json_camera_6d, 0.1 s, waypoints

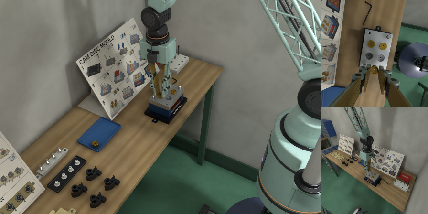R 0 -71 1514, 4 77 64, 88 27 -39, 25. Camera 1122, 1 -73 -68
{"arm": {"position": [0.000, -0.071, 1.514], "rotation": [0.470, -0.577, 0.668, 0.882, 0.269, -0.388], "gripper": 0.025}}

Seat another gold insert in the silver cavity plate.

{"arm": {"position": [0.034, -0.076, 1.538], "rotation": [0.496, -0.580, 0.647, 0.865, 0.267, -0.424], "gripper": 0.015}}
